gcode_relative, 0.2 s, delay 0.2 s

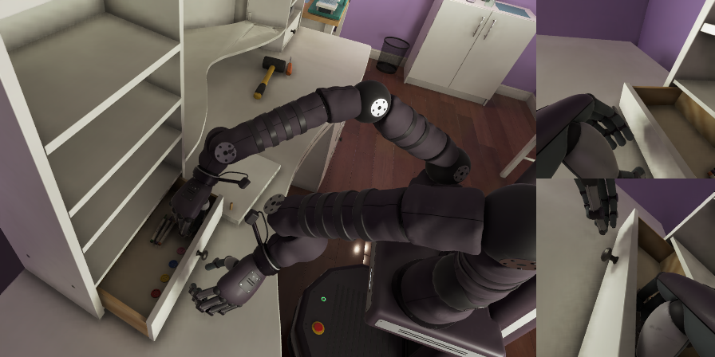R 669 175 12, 4 -1 -100, 25 97 0, 0, tips 16 33 121, 19 44 121, 6 36 69, -9 35 61, -23 34 55. L 575 320 69, 67 -19 -71, -13 -98 14, 38, tips 15 -15 139, 21 -68 141, 4 -68 141, -12 -70 136, -27 -72 121. Camera 432 687 765, 10 -72 -69, -95 -28 16

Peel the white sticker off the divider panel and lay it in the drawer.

T1 G91 G1 X0.0 Y0.0 Z0.0 A0.0 B0.0 C0.0 S4.6
T1 M100 (thumb) -1.1 -11.0 3.0
T1 M100 (index) -2.0 14.1 1.9
T1 M100 (middle) 0.1 0.5 5.5
T1 M100 (ring) -0.1 -3.0 6.9
T1 M100 (little) 0.7 -2.8 5.4
T2 G91 G1 X0.0 Y0.0 Z0.0 A0.0 B0.0 C0.0 S38.6
